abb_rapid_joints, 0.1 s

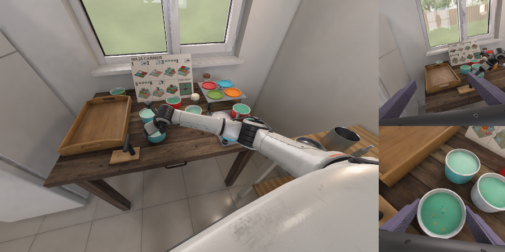R joints 55 19 -66 80 -145 65 39, 639 -52 38, 56 18 -81, 31 -95 0, 104. L joints -17 22 83 143 -75 88 -21, 312 377 339, 91 -36 -22, -37 -93 -1, 128. Torso joints 335. Base. Camera 144 -33 546, 64 -29 -72, -41 -91 0
T_ROB_R: MoveAbsJ [55.5,19.3,-65.9,80.4,-145.4,65.3,39.0], vmax, fine, tool0;
T_ROB_R: g_MoveTo 104.2;
T_ROB_L: MoveAbsJ [-17.4,22.5,82.6,143.4,-74.8,87.7,-21.4], vmax, fine, tool0;
T_ROB_L: g_MoveTo 128.0;
Set_torso [335.0];
Set_base [0.0,0.0,0.0];

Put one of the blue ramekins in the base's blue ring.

T_ROB_R: MoveAbsJ [56.6,19.8,-65.3,81.8,-144.5,67.1,38.9], vmax, fine, tool0;
T_ROB_R: g_MoveTo 91.0;
T_ROB_L: MoveAbsJ [-17.4,22.4,82.8,143.4,-74.7,87.8,-21.4], vmax, fine, tool0;
